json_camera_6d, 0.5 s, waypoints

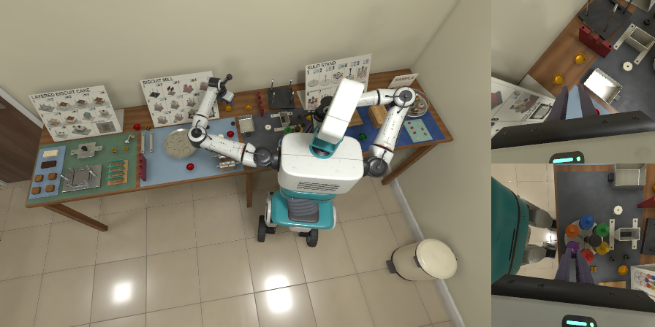R 328 -151 1390, -17 44 88, 1 -89 45, 12. L -93 -360 1540, 23 14 96, 83 49 -27, 26. Base. Camera 2175, -2 -45 -89
{"right": {"position": [0.328, -0.151, 1.390], "rotation": [-0.986, -0.086, -0.144, 0.012, -0.892, 0.451], "gripper": 0.012}, "left": {"position": [-0.093, -0.360, 1.540], "rotation": [0.509, -0.861, 0.006, 0.831, 0.489, -0.265], "gripper": 0.026}, "base": [0.000, 0.000, 0.000]}

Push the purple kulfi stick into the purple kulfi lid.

{"right": {"position": [0.329, -0.132, 1.429], "rotation": [-0.984, -0.089, -0.151, 0.013, -0.894, 0.447], "gripper": 0.000}, "left": {"position": [-0.093, -0.361, 1.540], "rotation": [0.509, -0.861, 0.006, 0.831, 0.489, -0.265], "gripper": 0.026}, "base": [0.000, 0.000, 0.000]}
